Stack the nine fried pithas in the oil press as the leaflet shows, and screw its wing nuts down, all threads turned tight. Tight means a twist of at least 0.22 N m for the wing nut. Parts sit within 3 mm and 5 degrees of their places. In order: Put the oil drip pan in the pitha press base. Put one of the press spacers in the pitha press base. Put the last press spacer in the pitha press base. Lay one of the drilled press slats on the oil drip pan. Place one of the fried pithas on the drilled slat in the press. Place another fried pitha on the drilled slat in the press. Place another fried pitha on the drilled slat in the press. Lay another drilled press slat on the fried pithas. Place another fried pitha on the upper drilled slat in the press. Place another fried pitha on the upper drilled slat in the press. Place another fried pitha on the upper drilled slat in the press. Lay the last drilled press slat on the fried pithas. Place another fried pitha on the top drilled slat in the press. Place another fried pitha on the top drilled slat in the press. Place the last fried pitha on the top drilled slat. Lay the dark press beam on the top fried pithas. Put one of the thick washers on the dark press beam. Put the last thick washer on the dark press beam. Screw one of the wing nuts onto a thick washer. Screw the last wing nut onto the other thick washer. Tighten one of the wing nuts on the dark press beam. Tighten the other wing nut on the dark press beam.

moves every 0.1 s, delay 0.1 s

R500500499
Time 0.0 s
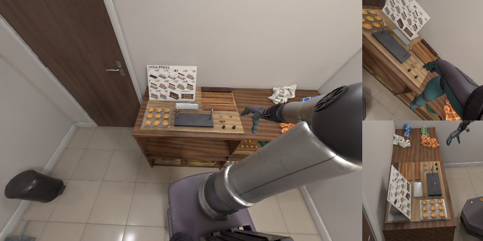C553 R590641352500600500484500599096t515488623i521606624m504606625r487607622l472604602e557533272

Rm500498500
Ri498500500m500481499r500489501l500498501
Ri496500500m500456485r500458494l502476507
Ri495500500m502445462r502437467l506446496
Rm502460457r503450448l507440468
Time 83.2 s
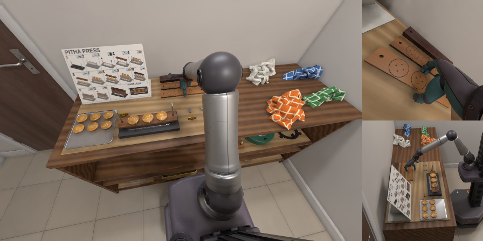C553 R505642417500600497485503599066t515507624i524588626m507588625r490540566l478539559e522546315

R500495501i500499499
R500492504502500500500i500498499
R500492505505500500500i500499500
R500493504i500501500
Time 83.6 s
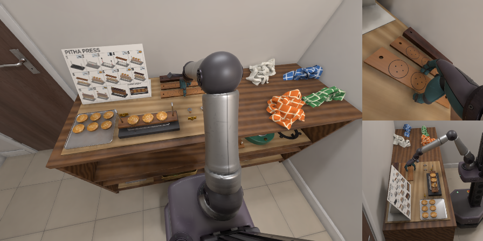C553 R505641417500600497485503599065t515507624i524587625m506587625r490540566l478539559e522546315

hold
hold
hold
hold
R500508498500500501500
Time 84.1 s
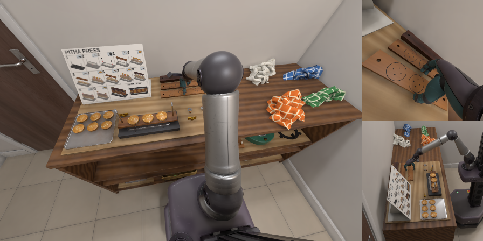C553 R505639418500600501485499599066t515507624i524588625m506587625r490540566l478539559e522545314

R500515497501499501500
R501516497
R501510498
hold
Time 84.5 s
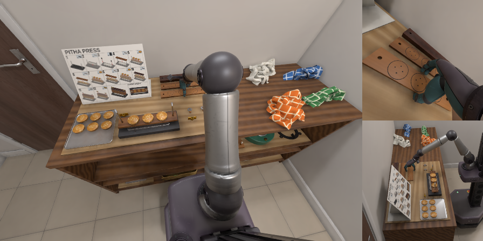C553 R505643418500600501484499599066t515507624i524588625m506587625r490540566l478539559e523546316

Rt500506500i500494500m501495500
R500501499
Ri500494500m500495500
Rt500506500i500500501m500501500
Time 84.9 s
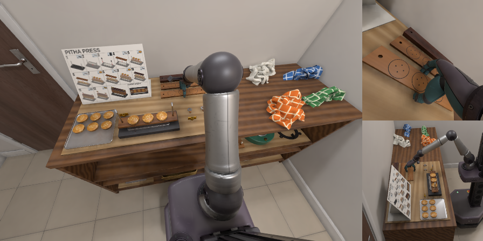C553 R504644418499600501484499599060t515508624i524583625m507583625r490540566l478539559e523546316

R501501500
Ri500502500
Rt500506500
hold
R500500499
R497491496t500506500i500497500m500497500
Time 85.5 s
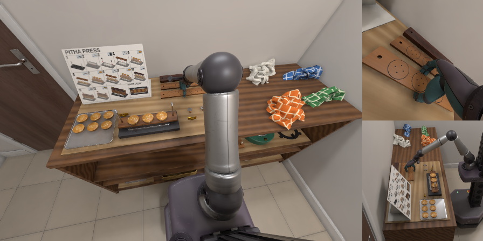C553 R504644418499600501484499599060t515509624i524584625m506584625r490540566l478539559e523546316

R493480491t501514499i499493500m500493499r500500498l501500498
R483469481t502521497i499488499m500489498r500500497
R475464470t502522497m500489498l501501497
R469463462t501523497i499488499m499488498r500500497
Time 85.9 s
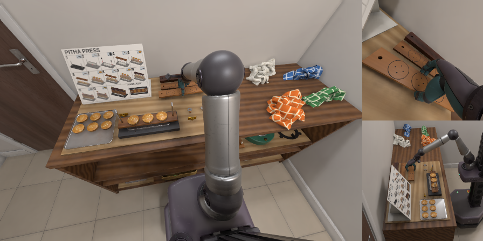C553 R501638414499600501484499599055t515513624i523582625m507583625r491540564l479539557e522544312

R466463460r500500497l500500498
R465464459l500500498
R464464458r500500497l500500498
R464465457
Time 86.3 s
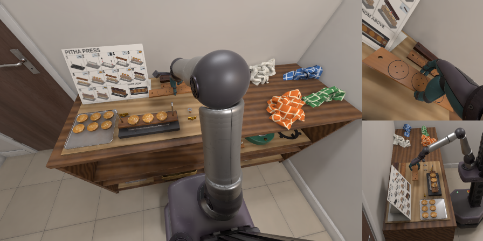C553 R489626401499600502484498599055t515512624i523582625m506582625r491540561l479540555e517537297

R464466457m500489498r499501497l500501498
R463467457
R463468457
R463469456r500501499l500501498
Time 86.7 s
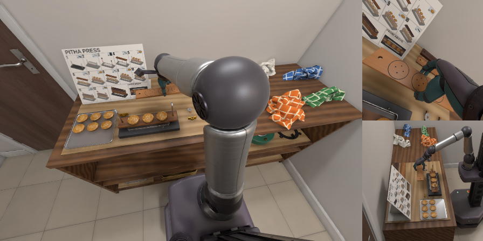C553 R476614386499600502484498599055t515512624i523582625m506582625r490541558l479541552e517532284

R463470456
R463472456
R464476457r500501499
R469485463
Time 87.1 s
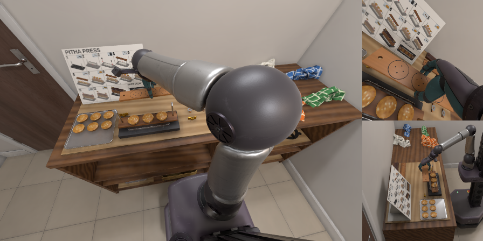C553 R462604372500600502484498599055t515512624i523582625m506582625r490541557l478542551e520531275

R477493471
R487498483
hold
R499500498499500501500
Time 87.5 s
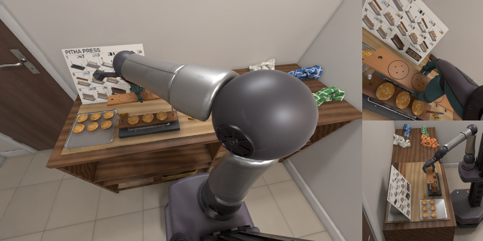C553 R455602363500600502484498599055t515512624i523582625m506582625r490542556l478542551e522530272

hold
hold
hold
R505500492
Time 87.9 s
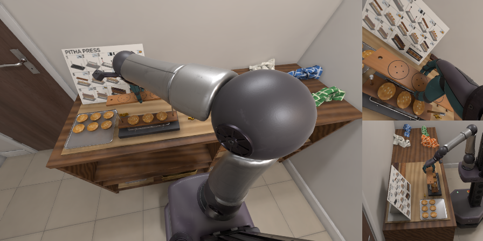C553 R454602362499600501484499599055t515512624i523582625m506582625r490542556l478542551e522530272

R509501484500500501500
R511502478
R512503477500500502500
R510504480
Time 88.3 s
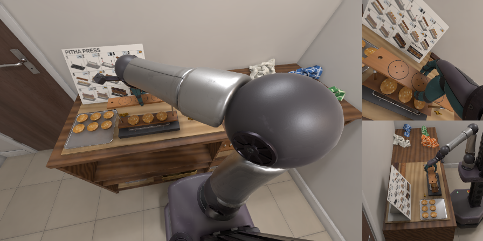C553 R456603358498600501484499599055t515512624i523582625m506582625r490542556l478542551e525530270

R508505484
R505504491
R503504496
R501503499
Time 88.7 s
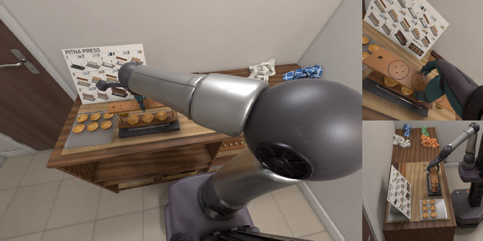C553 R459605353497600501484499599055t515512624i523582625m506582625r490542556l478542551e530529267

R501503499
R501504499
R502504499
R502503500
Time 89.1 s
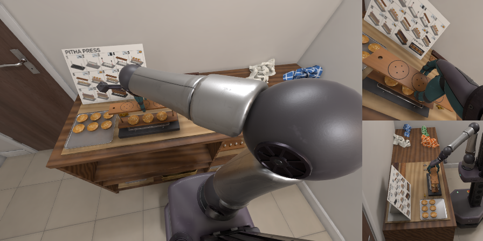C553 R459606353497600501484499599055t514512624i523582625m506582625r490542556l478542551e530529267

hold
hold
hold
R501503498505500501500
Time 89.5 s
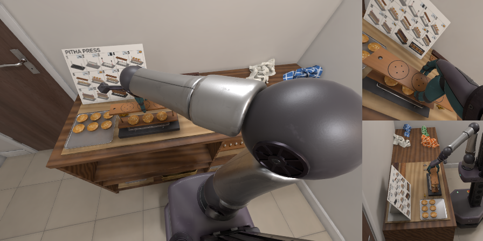C553 R459607353497600501484499599055t514512624i523582625m506582625r490542556l478542551e529529267

R502506496509500502500t500523496i500488499r500501500
R501508495509500502500
R502506497
R501506498
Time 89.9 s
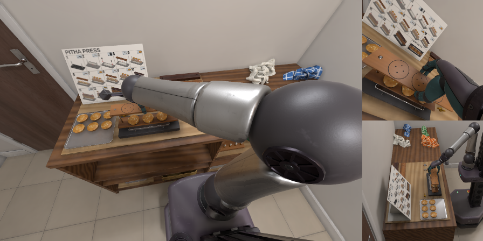C553 R459609352495599509484490598054t514513624i524582625m506582625r490543556l478542551e531529266

R501506499
R501506499
R501506499
hold
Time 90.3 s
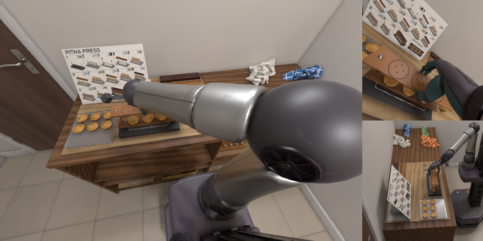C553 R459611352495599510484490598054t514513624i524582625m506582625r490543556l478542551e531529266

hold
hold
hold
R501507501495500500500
R500514502491500499500
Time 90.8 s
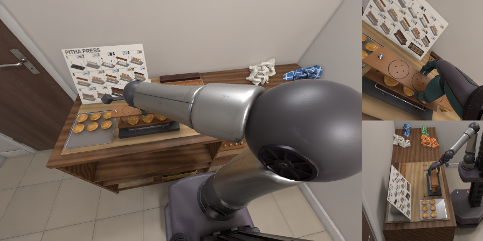C553 R459612352495599510484490598054t514513624i524582625m506583625r490543556l478542551e530529267

R501523502491500499500
R501526501
R501527500
R501524500
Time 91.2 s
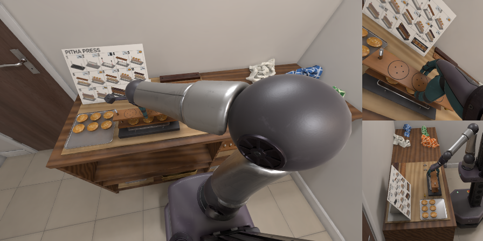C553 R459620353496600501485499599054t514513624i524582625m506582625r490543556l478542551e524530270

R501517499
R501509499
R501503499
R501501500t501517498i499491499m500491499
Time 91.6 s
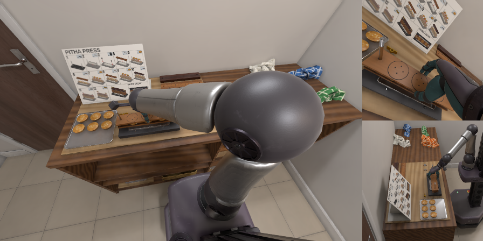C553 R459626353496600501485499599054t514513624i524582625m506582625r490543556l478542551e522530271

Rt500506500i500497500m500497500
Rt500499500i500501500m500501500
R501501499t500497500i500503500m500503500
Rt500496500i500505500m500505500
Rt501494500i500505500m500505500r500499502l500498504
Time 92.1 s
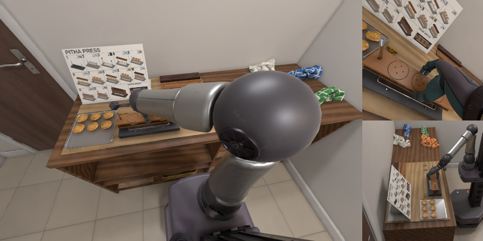C553 R459626353496600501485499599059t514510624i524584625m506584626r490543556l478542551e522530272

Rt501496500i500502500m500502500r500498506l500499503
Rt501499500r500499504l501498505
R501497500l500499503
R499486500r500500502
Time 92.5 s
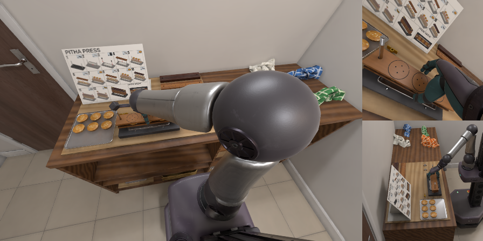C553 R459627353496600501484499599067t515506624i524588625m506588626r490541561l478540554e522530272

R495473499500499500500t500501500r500499505l500500504
R484462498500497500500t500507500i500497500m500497499r500499504l501500503
R471458497500494499500t500501500i500499500m500499500r500499503
R457459496500492499500t500508500i500495500m500495500r499500500
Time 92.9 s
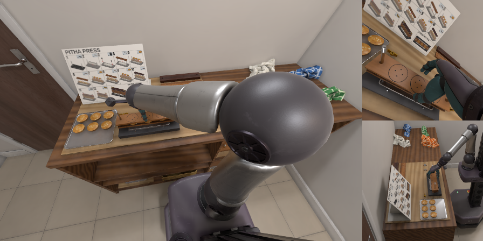C553 R456619353496600501483499599064t515508624i524587625m506587625r490540565l478539559e524530270

R448464495500490499500t500498500i500499500m500499500r500500501l500500501
R443473494500489500500t500498500
R440482494500488500500
R438492494500488500500i500501500
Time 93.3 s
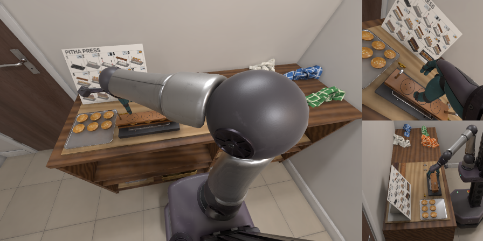C553 R440607351498600500473499596060t515510625i524584625m506585625r490540566l479539560e519530273

R436499495500488500500
R436508494500487500500e457516516
R437514494500487500500
R439520494501487500500
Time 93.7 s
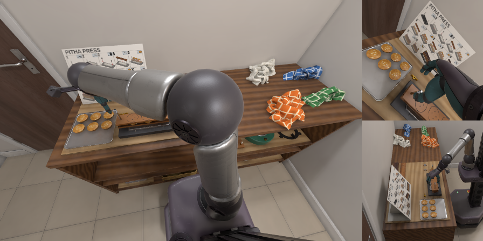C553 R418606350499600500459500591061t515509624i524585625m506585625r490540566l479539560e506534279

R441523495501488500500
R443528495500489500500
R444531495500489500500
R446534495500489500500
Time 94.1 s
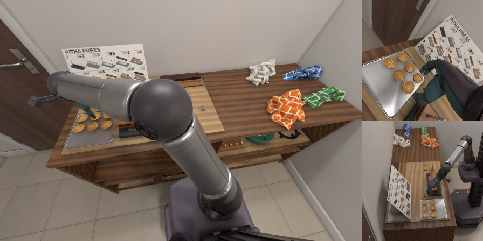C553 R397613348500600500446500584061t515509624i524585625m506585625r490540566l479539560e491542285

R447536495501490501500
R450538495501491501500
R453539495500492501500
R462535496500493500500
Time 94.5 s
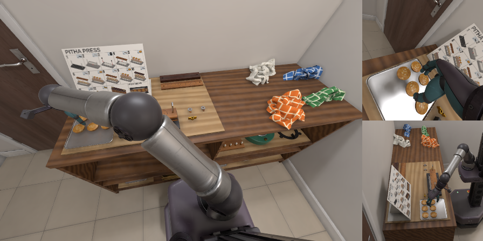C553 R376628347500600500435500576061t515509624i524585625m506585625r490540566l479539560e474558292

R472528497500495500500
R484516498
hold
hold
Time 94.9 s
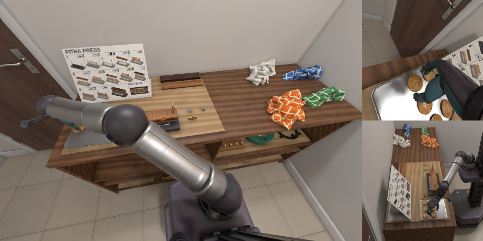C553 R366637346501600500431500572061t515509624i524585625m506585625r490540566l479539560e468566294

hold
R502508499
R502516498
R502517498500499500500
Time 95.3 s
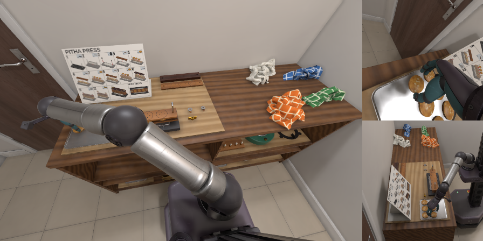C553 R366638346500600500431500572061t515509624i524585625m506585625r490540566l479539560e468566295

R501511499
hold
Rt500506500i500494500m500494500
R501499499t500502500i500499500m500499500
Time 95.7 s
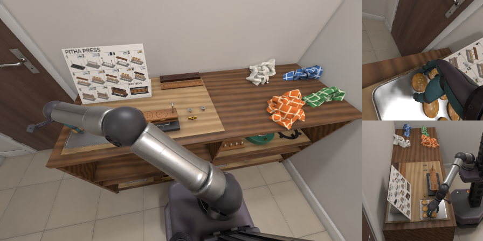C553 R366643346500600500430500572061t515509624i524585625m506585625r490540566l479539560e467567295

R501500499t500505500i500498500m500498500r500500498l500500498
Rt500504500i500495500m500495500r499500500l501500500
Ri500495500m500495500
Rt500499500i500499500m500495500r500500501l500500501
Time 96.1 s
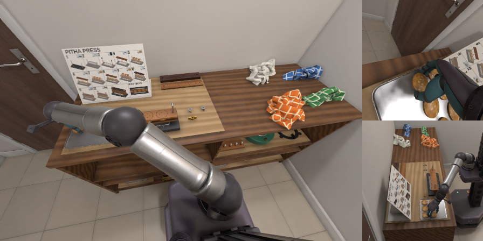C553 R366643346500600500430500572052t515513625i524580626m506580625r490540566l479539559e467567295

Rt500504500i500499500m500500499r500500499l500500499
Rt500505500r500500497l500500498
R502497499t501506500i500498500l500500497
R505486499m500498500r500500497
R509472500l501501498
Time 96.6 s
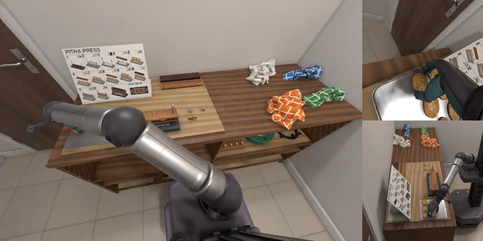C553 R366643346500600500430500572051t515514625i524580626m506580625r490540563l478539557e467567295

R520458503t500504499r500501498
R531452505
R541449508
R545450509
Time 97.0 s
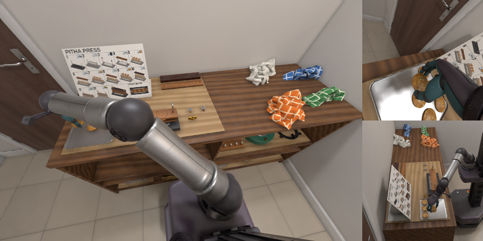C553 R375627347500600500430500572050t515515624i524580626m506580625r490541561l479540556e476556294

R549453512
R552457513
R556461515
R558464515
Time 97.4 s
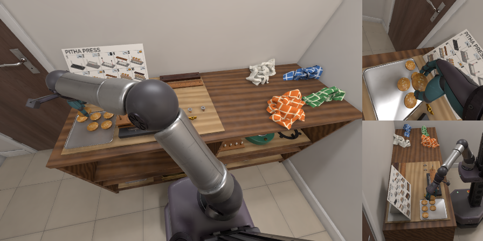C553 R390614351500600500430500572050t515515624i524580626m506580625r490541561l479540556e487547293

R560469515
R562474514
R564481513
R566489510
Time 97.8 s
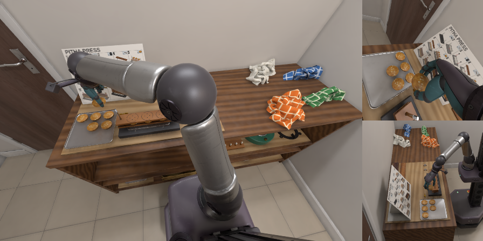C553 R410604356500600500430500572050t515515624i524580626m506580625r490541561l479540556e503538290

R566501505
R563514497
R552530487
R539540480
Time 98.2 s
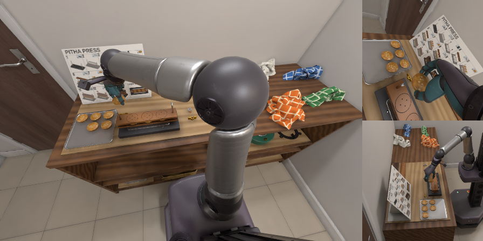C553 R432605358500600500430500572050t515515624i524580626m506580625r490541561l479540556e517533284

R525541477
R514534479
R507521486
hold
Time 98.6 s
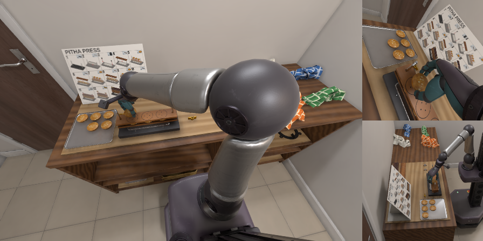C553 R440619350500600500430500572050t515515624i524580626m506580625r490541561l479540556e522531279

hold
R501499499
hold
R501500499
R501505499
R501510499
R501510499
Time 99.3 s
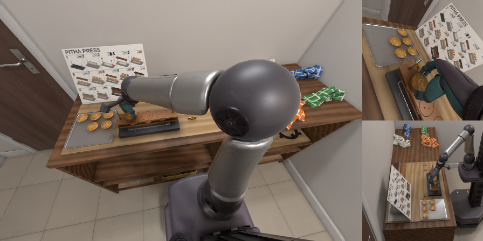C553 R440620350500600500430500572050t515515624i524580626m506580625r490541561l479540556e522531279

R501507499
hold
R501501500t500503500l500500499
Rt500501500i500499500m500499500l500500499
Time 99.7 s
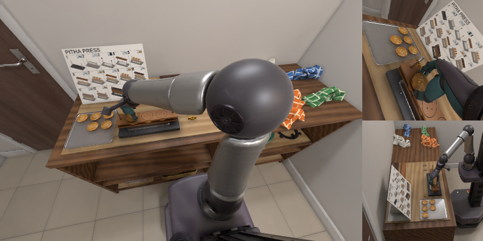C553 R440623349500600500430500572050t515515624i524580626m506580625r490541561l479540556e521531280

R501500500t500499500i500501500m500501500l500500501
Rt500497500i500504500m500504500l500500501
Rt500495500i500506500m500506500
Ri500504500m500504500
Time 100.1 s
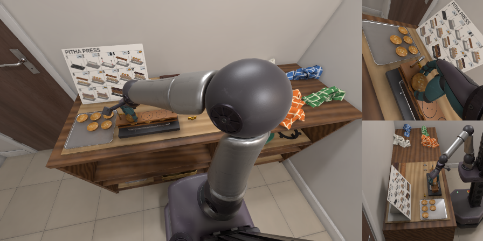C553 R440623350500600500430500572053t515513624i524581626m506581625r490541561l478540556e521531280

Rt500497500r500500502l500500501
Rl501499503
R501497499r500500502
R500487499r500500502
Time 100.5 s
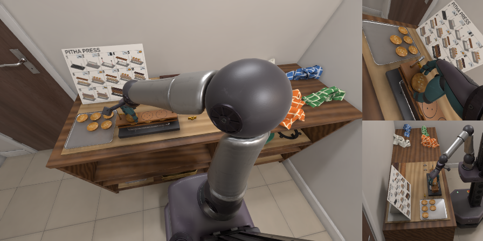C553 R440623350500600500430500572061t515509624i524585626m506585625r490541563l479540558e521531280

R497474499r500500502
R488461499500499500500l500500501
R477455498500498500500r500499501
R463457498500497500500
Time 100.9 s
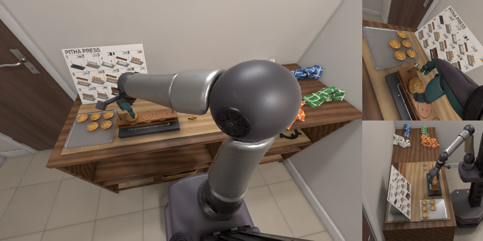C553 R438615350500600500430500571062t515509624i524585626m506585625r490541565l479539559e522531278

R454464498500497500500r500500501
R446477498500496500500
R441489498500496501500
R440503497500495501500
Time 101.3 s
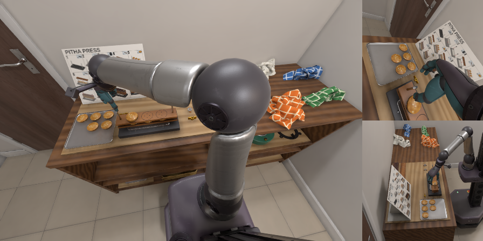C553 R422603349500600500427500568062t515509624i524585626m506585625r490540566l479539560e516532282

R441515497500495501500
R445526497501495500500
R448533498501496501500
R453540498501496501500
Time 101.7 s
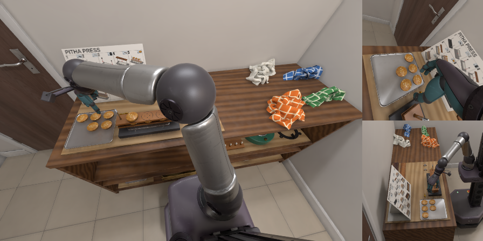C553 R401609349501600500423500564062t515509624i524585626m506585625r490540566l479539560e503538291

R458544498500496501500
R466549498500496500500
R474551499500497501500
R483546498500497501500
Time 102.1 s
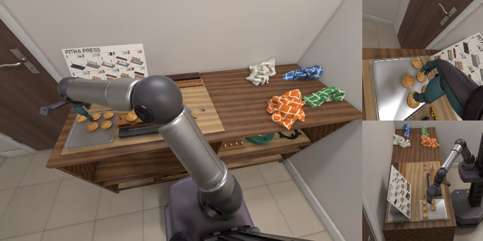C553 R387625349501600500420501560062t515509624i524585626m506585625r490540566l479539560e489548297

R491537499
R497522499
hold
hold
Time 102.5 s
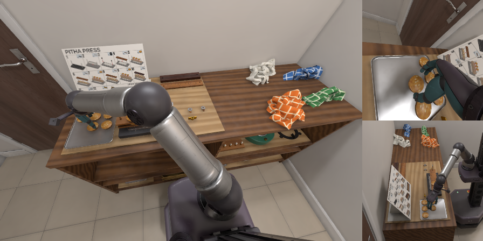C553 R383637348500600500419500558062t515509624i524585626m506585625r490540566l479539560e483553299

hold
R501508500
R501516500
R502517499
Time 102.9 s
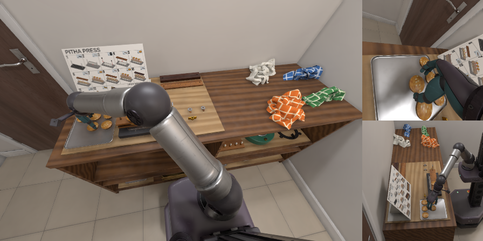C553 R383639349500600500419500558062t515509624i524585626m506585625r490540566l479539560e483554300

R501510499
R501503499
Rt500506500i499495500m500494500
R501500499t500511500i499489500m500489500
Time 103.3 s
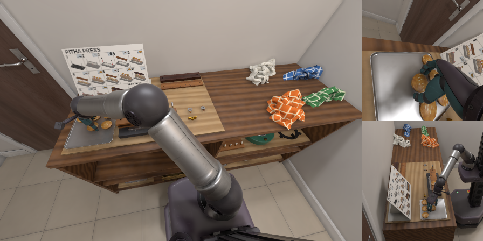C553 R383643349500600500419500558059t515510624i524584626m506584625r490540566l479539560e481555300

R501500499t500503500i499500500m500499500
Rt500504500i500501500m500500499r500500498l500500498
Rr500500497
Rt500505500i500497500m500497500r500500497l500500497
Rr500500497
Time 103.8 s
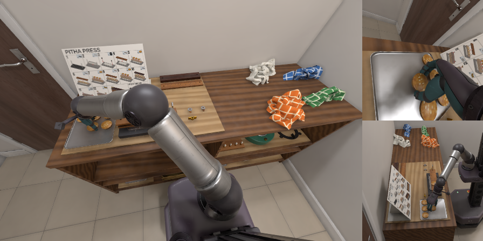C553 R383643348500600500419500558052t515514624i523582626m506581625r490540565l478540558e481555300

Rl501501498
R502497500r500501498
R502486503
R504473508l500500499
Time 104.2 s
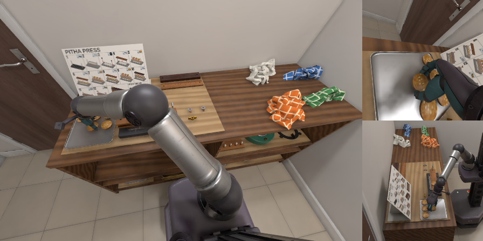C553 R383643348500600500419500558051t515515625i523580626m506581625r490541562l479540556e481555300

R513459515
R525453522
R539454524
R549459522
